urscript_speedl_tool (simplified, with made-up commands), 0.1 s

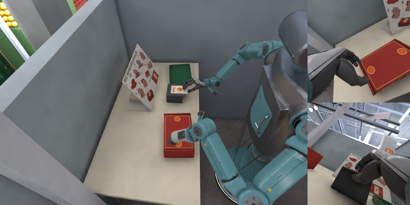R 132 877 891, -86 43 -30, -46 -88 7, 16, tips 16 32 125, 21 65 125, 4 63 125. L 56 786 453, 15 96 25, 99 -14 -4, 50, tips 15 -14 124, 21 -79 125, 4 -79 126. Base. Camera 952, -7 74 67, 100 10 0

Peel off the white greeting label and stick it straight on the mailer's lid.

right: speedl(in_tool([0.000, 0.000, 0.000, 0.00, 0.00, 0.00]), a=5)
right: rq_move(234)
right: set_thumb([0.000, 0.015, 0.000])
right: set_index([0.000, 0.000, 0.000])
right: set_middle([0.000, -0.012, 0.000])
left: speedl(in_tool([0.000, 0.000, 0.000, 0.00, 0.00, 0.00]), a=5)
left: rq_move(123)
left: set_thumb([0.000, 0.000, 0.000])
left: set_index([0.000, 0.000, 0.000])
left: set_middle([0.000, 0.000, 0.000])
set_base([0.000, 0.000, 0.00])
